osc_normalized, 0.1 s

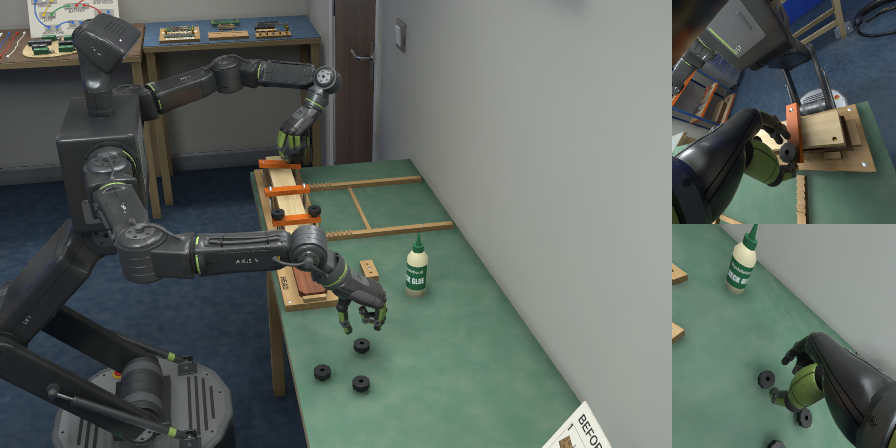R 511 -588 64, 0 -1 -100, 100 0 0, 26, tips 15 19 124, 15 75 126, 7 44 74, -10 40 66, -22 39 60. L 494 159 108, 0 0 -100, 91 41 0, 37, tips 15 -21 124, 24 -73 126, 6 -73 126, -10 -40 66, -21 -39 59. Base. Camera 235 -1685 916, 17 86 -48, 98 -20 0

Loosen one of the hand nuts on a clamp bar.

[0.000, 0.000, 0.000, 0.000, 0.000, 0.000, 0.46, 0.000, 0.000, 0.000, 0.000, 0.000, 0.000, 0.000, 0.000, 0.000, 0.000, 0.000, 0.000, 0.000, 0.000, 0.000, 0.001, -0.002, -0.008, 0.000, 0.000, 0.000, 0.64, -0.001, -0.037, 0.000, 0.000, 0.041, 0.000, 0.000, 0.041, 0.000, 0.000, 0.000, 0.000, 0.000, 0.000, 0.000, 0.000, 0.000, 0.000]
